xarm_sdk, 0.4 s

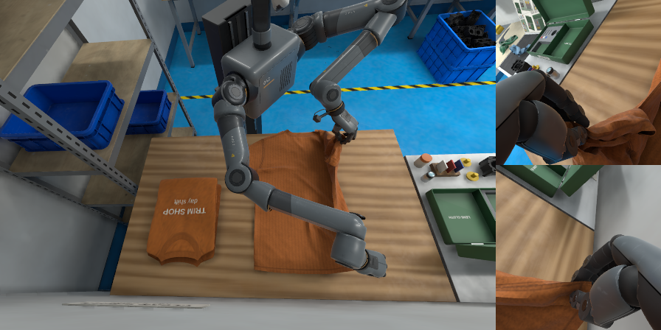R 740 -303 139, -1 0 -100, 87 49 -1, 0, tips 18 48 119, 25 60 125, 6 56 124, -13 53 121. L 434 32 182, -1 1 -100, -97 -24 1, 0, tips 17 -47 119, 25 -60 124, 6 -61 124, -13 -55 121. Base. Camera 565 -568 957, -38 30 -87, 73 68 -8
right.set_servo_cartesian([739.8, -303.3, 139.4, -179.4, -0.4, 119.6])
right.set_gripper_position(0)
right.move_thumb(17.7, 47.9, 119.3)
right.move_index(24.6, 59.5, 124.5)
right.move_middle(5.6, 56.2, 123.6)
right.move_ring(-13.1, 52.9, 121.0)
left.set_servo_cartesian([433.6, 32.2, 182.3, 179.7, 0.6, -76.3])
left.set_gripper_position(0)
left.move_thumb(16.9, -46.9, 119.4)
left.move_index(24.6, -59.7, 124.4)
left.move_middle(5.6, -61.1, 124.4)
left.move_ring(-13.3, -55.1, 120.9)
base.move(0.0, 0.0, 0.0)

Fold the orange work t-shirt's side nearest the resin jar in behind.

right.set_servo_cartesian([740.8, -303.1, 139.9, -179.5, -0.3, 119.3])
right.move_thumb(22.6, 74.6, 103.1)
right.move_index(22.6, 35.5, 113.5)
right.move_middle(5.6, 46.2, 118.4)
right.move_ring(-13.2, 52.9, 121.1)
left.set_servo_cartesian([434.8, 33.6, 183.3, 179.7, 0.6, -76.5])
left.move_thumb(22.0, -73.7, 103.3)
left.move_index(22.7, -38.2, 114.9)
left.move_middle(5.6, -48.4, 119.0)
left.move_ring(-13.4, -55.0, 120.9)
